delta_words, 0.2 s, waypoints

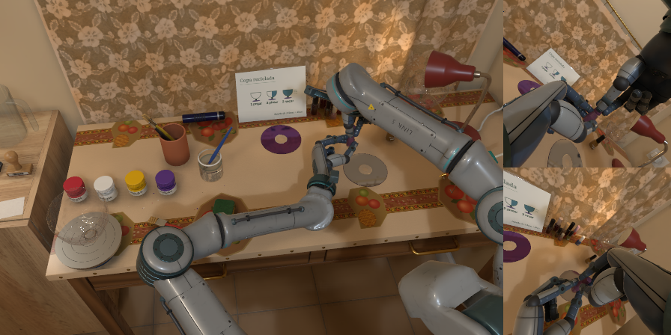R 226 707 713, 1 100 -6, 55 4 84, 0, tips 15 42 121, 26 60 122, 5 47 119, -8 29 64, -17 31 56. L 223 743 713, 83 2 56, 56 5 -83, 10, tips 16 -34 122, 22 -59 122, 5 -59 122, -8 -29 65, -17 -31 57. Camera 1654, -1 76 65, 100 2 0

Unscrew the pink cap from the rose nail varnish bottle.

R right 0 tipaway 0t507538472i492470486m500492495r500500499l500500500 L down 1 tipaway 0 close 10t506456472i497523491m500523488r500500498l501500500
